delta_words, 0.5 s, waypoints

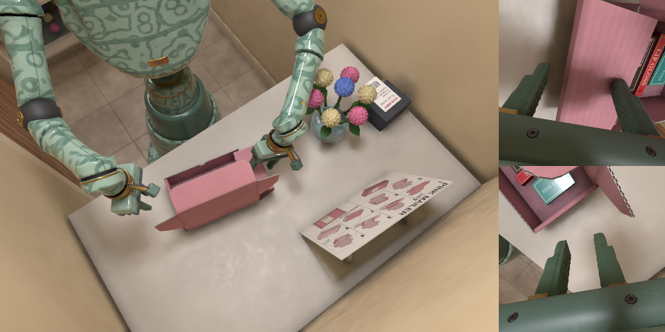R -269 913 254, 20 98 1, 2 1 -100, 27. L 20 1076 401, -37 90 -23, -83 -43 -36, 68. Base. Camera 1148, -1 94 35, 100 1 0

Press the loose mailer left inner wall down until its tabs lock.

R right 1 down 26 away 34 tipnear 1 cw 21 tipleft 1 open 2 L left 1 down 5 away 1 tipright 1 close 1 B500500500
